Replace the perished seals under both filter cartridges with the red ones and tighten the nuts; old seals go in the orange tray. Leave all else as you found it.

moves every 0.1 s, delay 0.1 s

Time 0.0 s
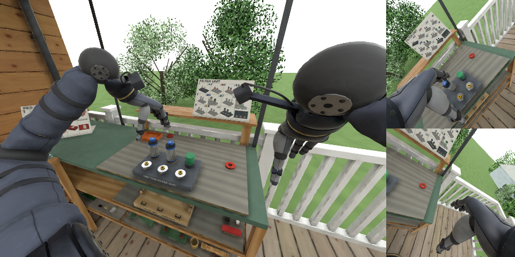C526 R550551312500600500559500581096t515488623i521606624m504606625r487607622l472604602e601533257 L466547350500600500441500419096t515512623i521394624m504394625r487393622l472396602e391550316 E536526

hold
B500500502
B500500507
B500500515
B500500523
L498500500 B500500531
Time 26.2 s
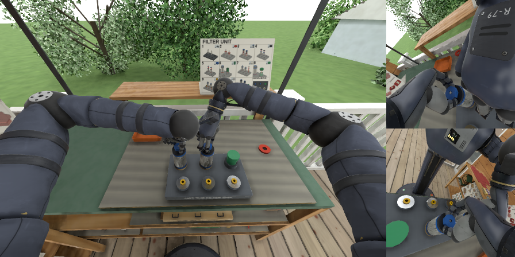C542 R513597335499600499448499415025t516527624i526567625m505568625r490543556l478542551e585553310 L485597334501600501552500414026t512474624i523433625m507432625r490458556l478459551e416543317 E503542

R499499499t503542479 L498500500500498501500
Rt503541480i495478492
Rt503543478i495477491
Rt501528490i497486496m500486495 Lt503470489i499514496m501513495
R499499500501501499500t500505499i500497499m500497499 L499500500499501500500t500495499i500503499m500502499e500494499
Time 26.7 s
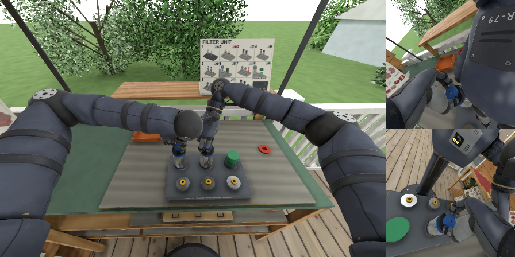C542 R514597335499600500451499413025t516527624i525567625m505568625r490543556l478542551e583553311 L485597335500600501554500416026t517474624i523433625m504433625r490457556l478459551e418542317 E503542

R499499500501503499500t500499500i501501500m500501500 L499500500499503500500t499501500i500499500m500499500e498491498
R499500500500505499500t500498500i501502500m500503500 L499500500500505500500t499502500i500498500m499498500e496494498
R499500500500514499500t500498500i500503500m500504500 L499500500500514500500t499503500i500497500m500496500e488497495
R500500500500534499500t500494499i499506500m500506500r500499501l500499501 L499500500500534500500t499507499i500494500m500494500r500501501l500501501
R501500499500550500500t499492500i499508500m501505500r500499502e543497479 L499500500500550500500t499507499i500493500m501493500r500503503l500501504e455502480
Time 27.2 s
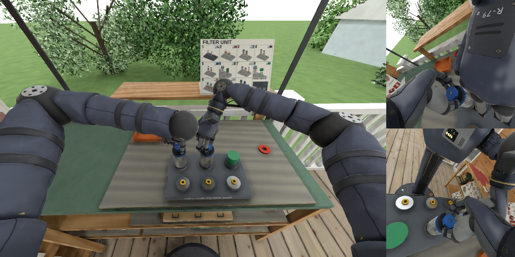C542 R513597335500600500436500423033t516523624i526570625m505571625r490543556l478542551e586553310 L485597335500600500539500408034t516479625i523430625m504430625r490457556l478459551e416539316 E503542

R501500499501556501500t499494500i498504500m501503500r500498506l501498505 L500499499500556500500t499504499i500496500m501496500r500502506l500501503
R501500499501554500500t499498500m501501500r500499504l501499503e540487474 L500499498500555500500t499500500i501499500m501499500r500501504l501501506
R500499499500549501500t500501500r500499507l501499506e529479478 L500500499500549499500m501500500r500500503l501501504e463508475
R500499500500544501500r500499505l500499504 L499500501500544499500r500499504l501501504
R500500500500540501500l500499504e513474486 L499500501500541499500t500499500
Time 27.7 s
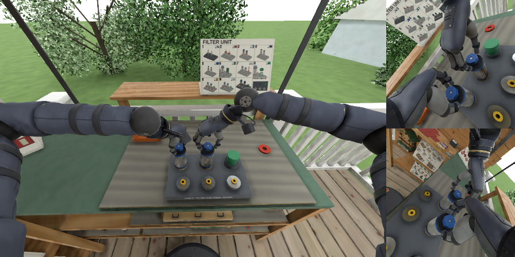C542 R514597335501600500400501508043t515517624i524576625m506575625r490541563l479540557e606547298 L485597335499600500447499415043t515483624i524425625m506425625r490460562l478461557e393542304 E503542

R500501500500538501500t500501500l500500502 L500500500500539499500r500499503
R500499500500537500500r500500501 L500499500500537499500r500500502l500500501
R500499500500537500500e494477499 L500500501500536499500
R500500500500538500500 L500500501500538499500e505519506
R499500500500539500500 L500500501500539499500e509532511
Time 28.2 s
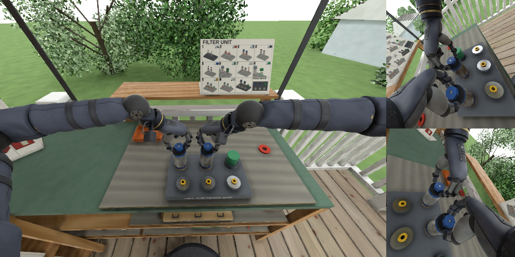C542 R514597335500600500430500571042t515518624i524576625m506575625r490540566l479539559e607534294 L485597335499600500404499471043t515482624i524425625m506425625r490459566l478461560e387545300 E503542

R499500500500543500500 L499501500500543500500
R499500501500549500500 L499501500500549500500e528522521
R500500501500554500500 L500500500500553500500
R500500500500556500500e449490523 L501500500500555500500
R500500500500544499500 L501500501500544500500
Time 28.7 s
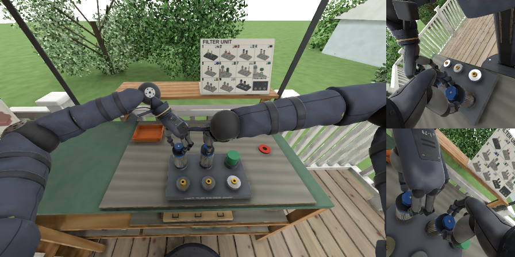C542 R514597335499600500511500599042t515518624i524576625m506575625r490540566l479539559e593529302 L485597335500600500417500556043t515482624i524425625m506425625r490459566l478461560e398558309 E503542

R500500499500522499500 L500500500500522501500
hold
hold
hold
hold
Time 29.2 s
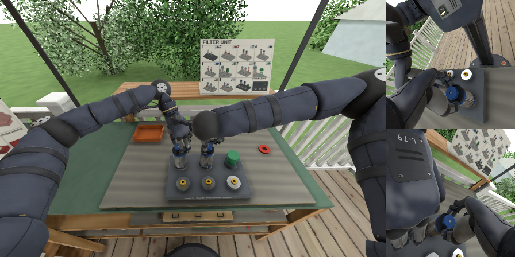C542 R514597335500600500539500592042t515518624i524576625m506575625r490540566l479539559e582528307 L485597335500600500437500578043t515482624i524425625m506425625r490459566l478461560e407559314 E503542

R500500501500499499500t500504500i500496500m500496500 Lt500496500i500504500m500503500
R500499500500498500500t500512500i500488500m500488500 L501500500500498500500t500488500i500512500m500511500
R500499499500497500500 L501499499500496500500i500512500m500511500
R500499499500492500500t500501500i500498500m500499500 L500499499500492500500t500490500i500505500m500509500
R500500500500473500500t501516495i499495498m500495496r500500499l500500499 L500500500500474500500t501493498i499503498m500502498
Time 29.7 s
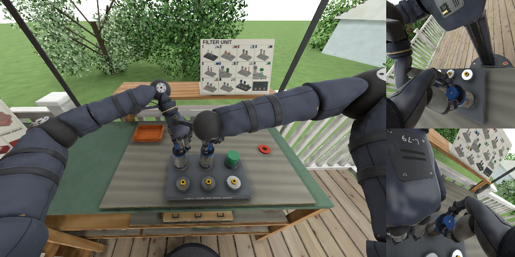C542 R514597335500600500536500593029t516524625i524568626m506568626r490540566l479539559e582527307 L485597334500600500434500575029t514477625i524433626m506432626r490459566l478461560e407559313 E503542

R500500500499454500500t502533487i497486495m500486493r500500497l500500497e542506482 L499501501500455500500t504474492i498512496m500511495r500500498l501500498e465496480
R501500499500447500500t504544478i497480492m499479490l501500497 L500500500500447500500t506459481i497521492m499519490r500500497
R502499500500448500500t503542480r500500497e542509477 L500500500500447500500t506457478i496524491m499523489l501500497
R502499501500453500500t503543479i497477492m499477490r500500497l501501498e532502479 L500499500500453499500t507456478i496525491m499524489r500500497l501500497
R501499501501459501500l501500498 L501499500501460499500r500500497
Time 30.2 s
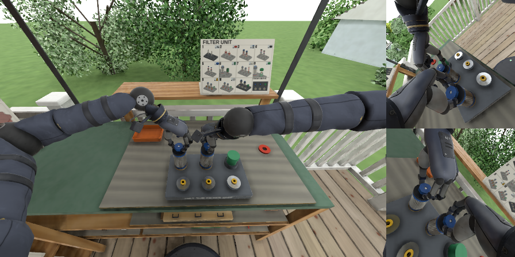C542 R514597335501600499455501589025t518527624i523568625m504568624r490540563l479539556e601531298 L485597335499600500400499501026t514473624i525433625m505432624r490459563l479461557e392556304 E503542

R502499501500462501500r500500497l500500498 L501499500501463500500t507458479m500523490l501500498
R502499501500464501500t501543478r500500497l500500498 L501499500500464500500t506464485i495521493m500519493r500500497l500500498
R501499502500465501500 L501500500500464499500t507461482i495522492m500520492l500500498
R501499502500464501500t499542478i499476491m503478490r500501497l500501498e504532505 L501500500500464500500t508456478i494524491m499523490r500499497l500500498
R501499502500462500500e498540510 L501500500500462500500i495525490l500499498
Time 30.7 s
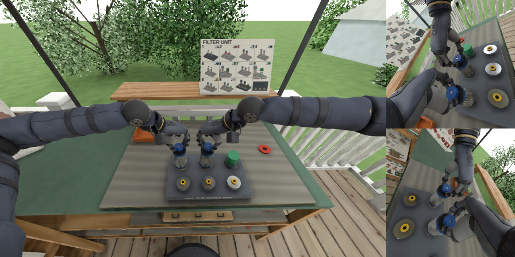C542 R514597335501600500408501540025t519527624i522568625m502567624r491540559l479540553e608535294 L485597335500600500422500438026t514473624i526433625m506432625r490460559l479461554e387551300 E503542

R501500502500458500500 L501500500499458500500t508457478r500499498
R500500501499454500500r499501499l500501499 L500500501500454500500
R500500501499449500500 L501500501500449501500t508457479m500522490r499499499l500499499
R500500501500445500500t501543478i497478492r499501499l500501499e461512525 L501500501499445501500
R500500501500443500500 L501500501499444500500e554480525
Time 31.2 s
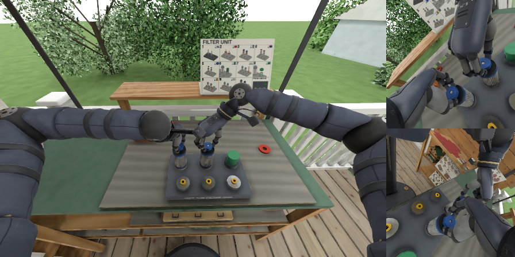C542 R514597335500600501410501457026t516527624i524566625m507568625r490542557l478541551e601551302 L485597335500600500495500400025t514473624i526434625m505433625r490458557l478459552e399549310 E503542

R499500501499446500500 L501500500500447501500t508458480i495523491m501520491r500499499l500499499e552463518
R499500501499466500500 L500500501500466502500t508459481e535468508
L500500501500487501500t508460481
R499499500500498499500 Li495522492m500520491
Lt508460482
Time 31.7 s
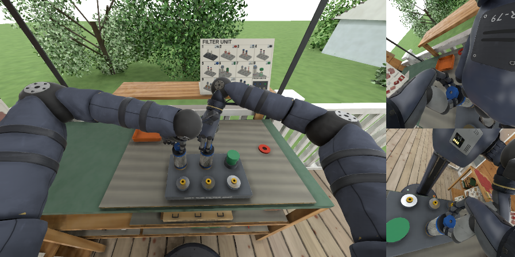C542 R514596335499600500451500413026t514526624i524566625m507568625r490542556l478542551e584553311 L485596335501600501554500416025t514474624i525434625m506433625r490457556l478458551e418538317 E503542

Rt502534486i498484495m499482493r500501500 Lt506469488i496517494m499515494
R499500500500501500500t500512497i499495499m500494498 L500500501499501501500t502489497i499506498m500505498e501496500
R499500500500502500500t500499500i500501500m500501500r500499500 L500500501499502501500t500501500i501500500m500499500e501492499
R499500500500504500500t500498500i499502500m500502500r500499500 L500500500500504500500t500502500i501498500m501498500e499489497
R499500500500509500500t500498500i500503500m500503500 L500500500500510500500t500502500i500497500m500496500e494490495
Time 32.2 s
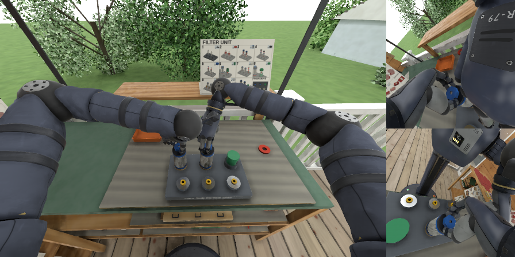C542 R514597335500600500449500414029t514524624i524567625m507570625r490542556l478542551e584553311 L485597335500600500552500415029t514476624i526433625m506432625r490457556l478458551e419536317 E503542

R499500501500527500500t500497500i500504500m500504500e523497490 L500500500499528500500t500503500i500496500m500496500
R500500500500546500500t500493500i500508500m500507500r500500503l500498504 L500500500499546500500t500507500i499493500m500492500r500502504l501502504
R501500499500555500500i499509500m499504500r500499503l500499503 L499500499500554500500m500496500r500501504l500501503
R500499499500556500500t501497500i499505500m499501500r500499507l501498506e540488475 L499500499500556500500t501503500i499497500r500502507l501502506
R500499500500551501500i499500500l500500503e533478476 L499499499500551500500t501500500i499499500
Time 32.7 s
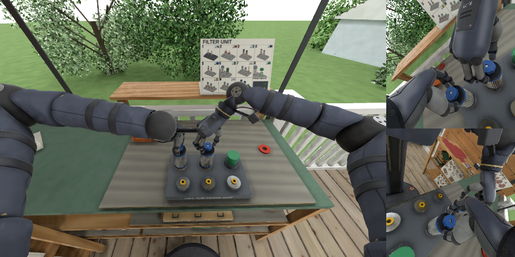C542 R514597335501600500406501467045t514517624i524577625m507576625r490541559l478540554e598552304 L485597335499600500485499401044t514483624i525425625m506424625r490459559l478460554e403536310 E503542

R500499500500546501500i500498500l500500503 L499500500500545499500r500500504l500500503
R500500500501542501500t500501500r500500502l500500502 L500500500500542499500t500499500r500500502l500500502
R500500500501539501500r500500502e507474489 L500500501500540499500t500499500r500500502l500500502
R500499499500537501500r500500502 L500500501500538499500r500500502
R500499499500537500500l501500501e499490499 L499500501500537499500r500500502
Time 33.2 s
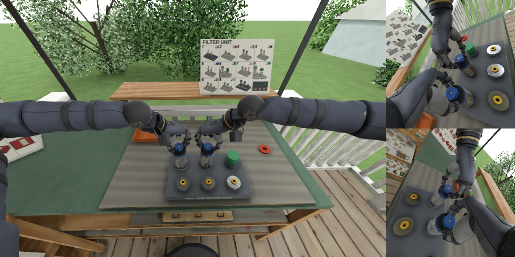C542 R514597335500600500411500546043t515518624i524576625m506575625r490540565l478540558e608539295 L485597334499600500417499444043t515482624i524425625m506425625r490460565l478461559e388540300 E503542

R499500500500538500500r500500501 L499500501500537499500l501500501e501520504
R500500501500539500500e488499510 L500500501500538500500e507533510
R500500501500542500500l500499501 L500501500499541500500e514536515
R500501501500548500500 L500501500499547500500
R499500501500552500500e457489524 L500500500500553500500
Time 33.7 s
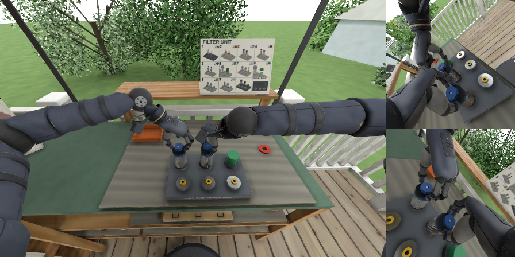C542 R514597335500600500466500594042t515518624i524576625m506575625r490540566l479539560e604535298 L485596334500600500401500513042t515482624i524425625m506425625r490460566l479461560e391552303 E503542

R499499500500555500500 L500500500501556500500
R500499500500550499500e453493521 L500500500500549500500
R500500499500529499500 L501500500500528500500
L501500500500509501500
hold
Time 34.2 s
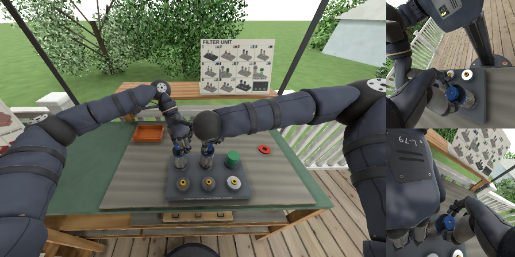C542 R514597335499600501539500592042t515518624i524576625m506575625r490540566l478539560e584533308 L485597334501600500438501578042t515482624i524425625m506425625r490460566l479461560e407557313 E503542

hold
hold
Rt500501500i500499500m500498500 Lt500499500i500502500m501502500
R500500500500499500500t500509500i500490500m500490500 L500500500500498500500t500490500i500510500m501510500
R500499500500497500500t500511500i500488500m500488500 L500499500500496500500t500488500i500512500m500512500
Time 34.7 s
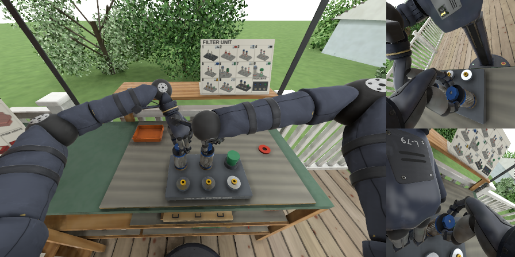C542 R514597335500600500539500592041t515519624i524575625m506574625r490540566l478539560e583533308 L485597334500600500437500578041t515482624i524426625m506426625r490459566l479461560e408557314 E503542

R501499500500492500500t500511500i500489500m500493500 L500499500501492500500t500489500i500508500m500507500
R500500500500473500500t500500499i500499500m500499499 L500500500501474500500t500493499i499504499m500503499
R500501499499454500500t501518495i499492497m500492496r500500499l501501498e542504481 L499500500500455500500t503475492i498513496m499511495r500500497l500500498
R500500499500447500500t503536486i498484494m499483492r500500497l501500497 L499500499500447500500t506459481i496522491m499520490
R500500499500447500500t505546478i497477491m499477489e542508476 L500500499500447500500t508455477i496525490m499523489r500500497l501500497e467487476
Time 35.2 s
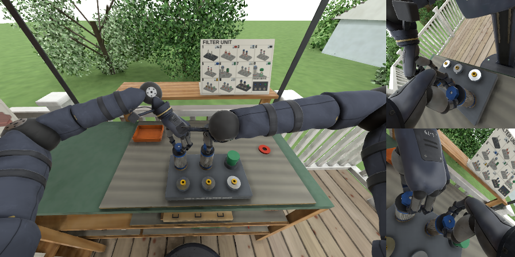C542 R514597335500600499492501600029t516524624i524568625m506567625r490540566l479539559e593533304 L485597335499600500408499540027t513474624i524432626m506432625r490459565l479461559e399557309 E503542

R500499499500452500500r500500497l501500497e531504479 L500499499500452499500t508454477i496527490m499524489r500500497l501500497e474480481
R500499499500458501500t505545478i496476491m500477489r500500497e521501484 L500499499500458499500r500500497
R500499499500461501500l501500497 L500499499500461499500t509455477r500500497l500500498
R500499499500463501500r500500497l500500498 L500499499501463500500r500500497l500500498
R500500499500463501500 L500499499501463500500t509458480i496524491m501521491l500500498e503484500
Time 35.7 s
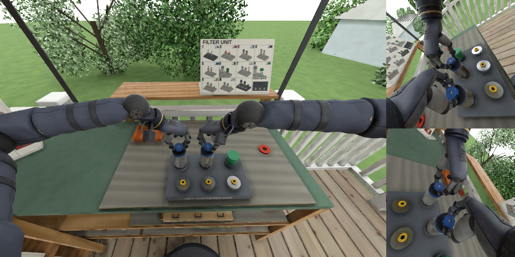C542 R514597335501600500421501561026t516526624i523568625m506567625r490540561l479539555e608536294 L485597334500600500409500459025t513474624i525433626m504434625r490460561l479460555e387549300 E503542

R500499499500463501500t504544478i497475490r500501497l500500498e502527504 L501500499500463500500t508461482i496524491m501520491r500499497l500499498
R500500499500460500500 L501500499500461500500t508462484i496523492m500519492l500499498
R500500499500457500500t503540482i497477492m499479491r500501498l500501498 L501500499500457500500t508464485i495521492m499518492
R501500499500453500500t503536485i498479493m499481492r500501498 L501500499500453500500t508466486i495520493m499517493r500499498l500499499
R501500499500448500500t503540482i498478492m500479491 L501500499500449501500t507467487i496520493m500516493l500499499e542489527
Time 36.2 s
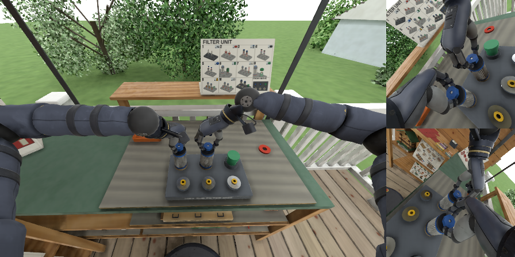C542 R514597335500600500400500492026t515526624i523568625m505567625r490541558l479540552e606548298 L485597334501600500461500408026t514474624i524433626m505434625r490459557l479459552e392543303 E503542

R501500499500445500500t503536485i498479493m501481492r499501499l500501499 L502500500500445501500t507465486m500517493r499499499
R501500499500443500500t503534487i497481494m500482493r499501499e454504524 L502500499500443501500t506462484i498523492m500518492r499498499e557484525
R501500499500449499500t504538484i496479493m498480491l500501499 L502500499500450501500t506460483e552471515
R501500499500471499500t505542480i497477492m498478490r500501499 L502500500500471501500
Rt505545478i497476491m500477489l500501500 L502499500500490501500t507461483e513489501
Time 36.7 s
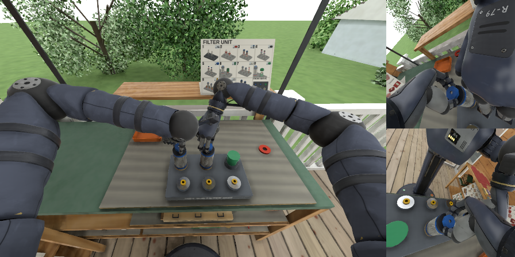C542 R514597335500600500449500414027t515525624i523567625m505566625r490542556l478541551e586553310 L485597334501600501550500414025t513474624i525433626m505434625r490457556l478458551e417535315 E503542

Rr500501500 Lt508462484
Rt505544479i496477491m500478490 L501500500
Rt503531489i497485495m497485494 Lt506474492i497514496m501512496
Rt502508499i499497500m498496499 L501500500499501501500t501494499i499503499m500503499
R502500499501503500500t503499500i500502500m500501500 L501500500499502501500t500501500i500499500m500499500e501494499
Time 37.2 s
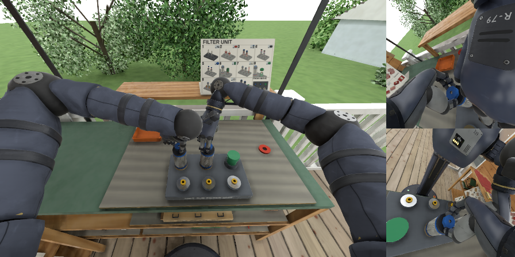C542 R514596335500600500451499413027t512525624i524566625m507567625r490543556l478542551e584553311 L485597334500600501553500415026t513475624i525433626m505434626r490457556l478458551e420532315 E503542

R501500500501506500500t503498500i500503500m500502500 L501500500499505500500t500502500i500498500m499498500e499492497
R501501500500513499500t502498500i500504500m500503500 L501500499500513500500t500502500i500497500m500497500
R501501500500532499500t502496500i500505500m500504500r500499501l500499501 L500500499500531500500t500504500i500495500m500495500r500501501l500500501
R500500500501549500500t501494500i500506500m499508500r500498504l500500503e543496479 L500500500499548500500t501507499i499493499m501491499r500502504l500500503
R500499500501556500500t501496500i499505500l500499504 L500500499500556500500t501505500i499495500r500501503l500501503
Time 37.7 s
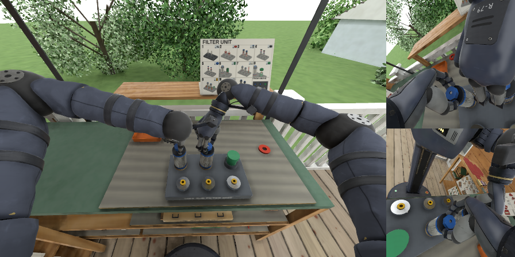C542 R514597335501600500425500434037t514520624i525572626m507572626r490542557l478542551e589553308 L485597334500600500522500402036t513479624i525428626m505429626r490457556l478458551e414530313 E503542

R500499500500556501500t500499500m499503499r500499507l501498506e539488475 L499500498500555500500t501502500m501497500r500502506l501502505
R500499500500550501500r500499505l501499503e531480477 L499500499500550500500t501499500r500501504
R500499500501545501500t500501500m500499500r500499504e521473481 L499500501500545499500r500500504l500500502
R500500500501541501500r500500502l500500502 L499500501500541499500t501499500r500499503l500500502
R500500500501538501500r500500502 L499499501500538499500r500500502
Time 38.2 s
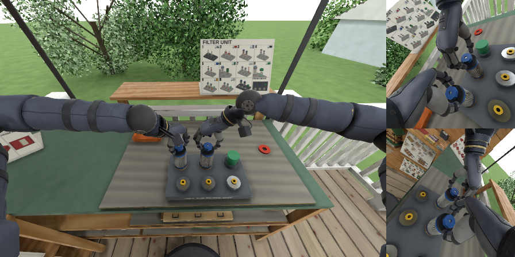C542 R514597335501600500402501522043t515518624i524575626m506576625r490540564l478540557e607544297 L485597334499600500435499424043t514482624i524424626m506424625r490459563l478460557e392535302 E503542

R500499500500537501500e501477494 L500499501500537499500r500500502
R500499500500537501500e494475498 L500500501500537499500r500501501l501500501
R500500500500538500500l501499501 L500500501500537499500r500501501e501526506
R500500500500538500500 L500500501500537500500l501500501e507539512
R499500500500541500500 L500501500500541500500e514542516
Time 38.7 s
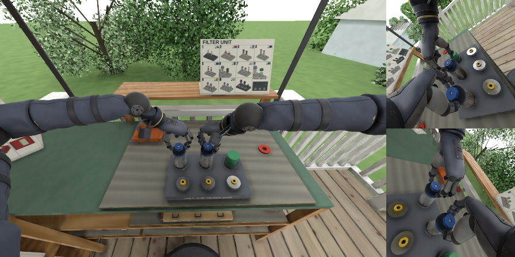C542 R514597335500600500439500580043t515518624i524575626m506576626r490540566l478539559e606532295 L485597335500600500401500484042t515482624i524424626m506424625r490460566l479460559e388543300 E503542

R499500501500548500500 L500501500500548500500
R500500501500553500500e456489523 L500501500500553500500
R500500500500556500500 L500500501500555500500
R500500499500548499500 L500500500500548500500
R499500499500527499500 L500500500500527501500
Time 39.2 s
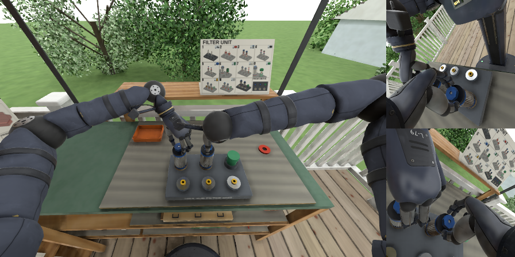C542 R514597335499600500527500596043t515518624i524575626m506576626r490540566l479539560e588528304 L485597334501600500428501569042t515482624i524424626m506424625r490460566l479460559e402556311 E503542

hold
hold
hold
hold
R500500500499499500500t500503500i500497500m500497500 L500500501500499500500t500498500i500504500m501503500
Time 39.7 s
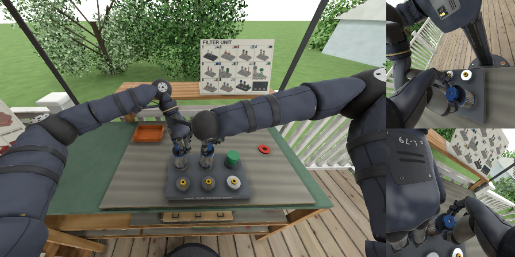C542 R514597335500600501541499591043t515518624i524575626m506576626r490540566l479539560e581528307 L485597334500600500438500579042t515482624i524424626m506424625r490460566l479460559e408557314 E503542

R500500500499498500500t500511500i500489500m500489500 L500500500500498500500t500490500i500513500m501511500
R500500500500497500500t500512500i500487500m500488500 L500499500500497500500t500489500m500512500
R500500500500492500500t500502500i500498500m500498500e506496496 L500500500500492500500t500490500i499508499m500506499
R500500500500473500500t501513496i499495497m500496497r500500499l500500499 L500500500500473500500t501492498i499506498m500504498
R500500499500454500500t503531489i498486495m499488494r500500497l500500497 L500500500500454500500t503474491i497515495m499512494r500499498l500500498e463494479
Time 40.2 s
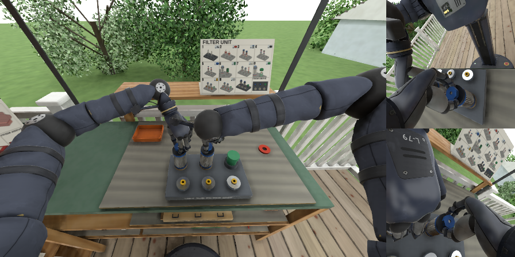C542 R514597335500600500530500596031t515523625i524569626m506569626r490540566l479539560e583527306 L485597334500600500430500571029t514477625i525433626m507432626r490460566l479460559e406557313 E503542

R501500499500447500500t505544478i497477491m499479490l501500497 L500500500500447500500t505459481i496523491m499521490r500500497
R501499500500447500500t505543479i497477492r500500497e543509477 L500499500501447500500t506455478i496526490m499524489l501500497e467486476
R500499500500453501500t505543479i497474491m499477490r500500497l501501498e532502479 L500499500501453499500t506455478i496527490m499525489r500500497e474482481
R500499501500459501500t504542479l501500498 L500499500500459499500r500500497l501499498
R500499501500462501500t503541480i496475491m500478490r500500497l500500498 L500499500500462499500t508456479i494524491m496524489l500500498
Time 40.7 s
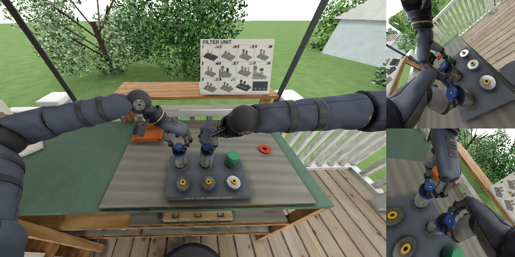C542 R514597335501600499442501582025t517528624i525568625m504568625r490540562l479540556e603530296 L485597334500600500401500487025t512474624i526436626m510432625r490460562l479460556e389551302 E503542

R500499501500464501500t503542479r500500497l500500498 L500499501500463500500t510459480i494522491r500500497l500500498
R500499501500464501500t503543478m503478490l500500498 L499499501500464500500t511462484i495520493m496522491l500500498e502482499
R500499501500464500500r500501497l500501498e505533505 L499500501500464500500t509466486i497519493m498520492r500499497l500499498
R500499501500462500500l500501498e499542510 L499500501500462500500t507467487m499518492l500499498
R500500500500458500500 L499500500500458501500t505468488i497519493m500517493r500499498l500499498
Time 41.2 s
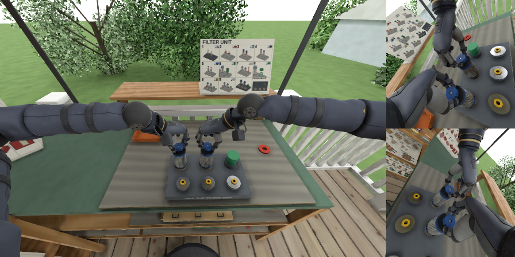C542 R514597335501600500404500527025t516527624i525567625m506568625r490540558l479540552e608539295 L485597334500600500431500428026t516475624i525434626m506433625r490460558l479459553e388543300 E503542

R500500500500454500500 L500500500500454501500m500516493r500499498
R500500500500450500500r499501499l500501499 L500500500500449500500t503469488l500499499
R500500500500445500500e461510525 L500500499500445500500e549492528
R499500500500443500500 L500500499499443500500r499498499e555484524
R499500499500446499500r500502499 L500500499499446501500t503467487m499517493e555470516
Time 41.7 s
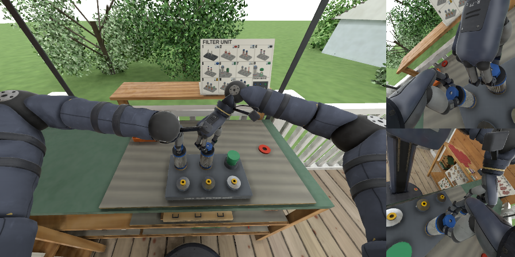C542 R514597335500600500421500439025t515527624i525567625m507568625r490541556l478541551e596552305 L485597334501600500516500401026t516475624i525434626m507433625r490458556l478458551e405540311 E503542

R499499499500466499500 L500499499500466501500t504465486e537475507
L500499499500488501500t505464485i496520492m499518492
hold
hold
Lt505463485m499519492
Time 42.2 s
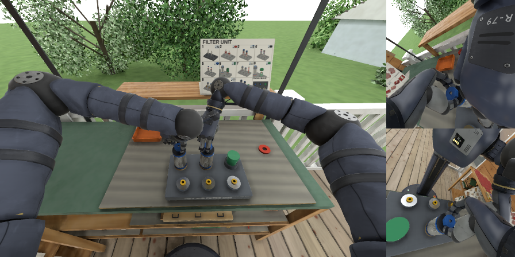C542 R514597335500600500451500413026t515527624i525567625m507568625r490543556l478541551e583552310 L485597334500600500554500416026t515475624i524434626m507433625r490457556l478458551e420532315 E503542

L499499498t505461483i497522492m499519491
R500499499500500500500 L499499497m499520491
L499498497
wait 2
Rt502526491i497487496m499487495 Lt502478493i498513496m499511496e501493498
R500500499500502500500t500503500i500499500m500498500 L500499497500502500500t500498500i500501500m500501500
R500500499500505500500t500499500i500501500m500501500 L500498497500504500500t500501500i500499500m500499500
